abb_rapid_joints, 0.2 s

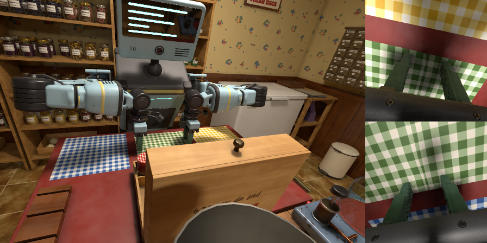R joints 138 31 -96 135 -80 82 14, 334 -92 16, 0 0 -100, 100 -2 0, 44. L joints 135 39 -93 138 -81 85 7, 338 130 15, 0 -1 -100, 100 -1 0, 44. Torso joints 310. Base. Camera 978 -168 468, -83 34 -45, 32 94 11
T_ROB_R: MoveAbsJ [138.4,30.6,-95.8,134.8,-79.6,82.4,14.0], vmax, fine, tool0;
T_ROB_R: g_MoveTo 43.5;
T_ROB_L: MoveAbsJ [135.4,39.4,-93.4,137.9,-80.6,85.3,7.5], vmax, fine, tool0;
T_ROB_L: g_MoveTo 44.5;
Set_torso [310.3];
Set_base [0.0,0.0,0.0];

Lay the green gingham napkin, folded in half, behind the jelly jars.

T_ROB_R: MoveAbsJ [138.1,30.6,-96.1,134.9,-80.1,82.2,14.1], vmax, fine, tool0;
T_ROB_L: MoveAbsJ [135.2,39.4,-93.6,137.9,-80.9,85.2,7.5], vmax, fine, tool0;
Set_base [0.0,0.1,0.0];
